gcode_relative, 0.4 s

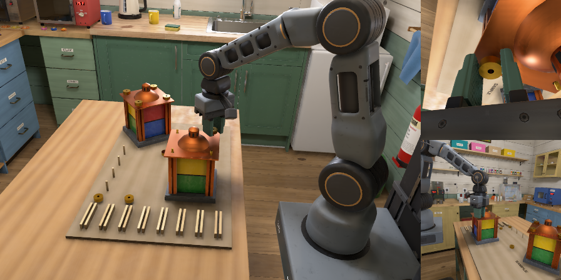R 365 -242 180, 0 0 -100, 81 58 0, 24. Base. Camera 363 598 649, 1 -86 -52, -100 -4 5

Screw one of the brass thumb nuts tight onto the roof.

G91 G1 X0.2 Y0.0 Z-1.6 A0.0 B0.0 C-12.0 S0.3
